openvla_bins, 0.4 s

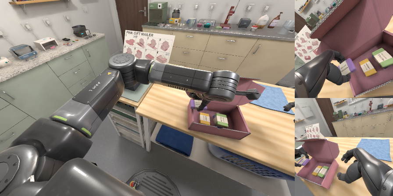R 557 61 389, -75 29 60, 25 -72 65, 42, tips 15 18 124, 24 75 126, 6 75 125, -10 40 66, -21 39 60. L 244 30 490, 2 68 73, -23 72 -66, 43, tips 16 -19 124, 24 -77 125, 6 -76 125, -10 -43 56, -22 -42 51. Base. Head 24 44. Camera 1354, -3 -68 -74

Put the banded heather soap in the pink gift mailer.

128 128 128 128 128 128 113 128 128 128 128 128 128 128 128 128 128 128 128 128 128 128 166 134 125 129 129 129 74 128 128 128 128 128 128 128 128 128 128 128 128 128 128 128 128 128 128 128 128
